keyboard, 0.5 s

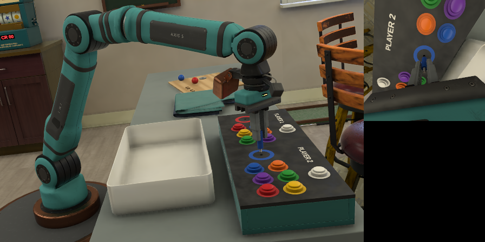R 152 369 923, 0 100 0, -83 0 -55, 13. Base. Camera 1238, -4 32 95, 99 12 0

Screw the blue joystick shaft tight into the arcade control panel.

> f9 x13
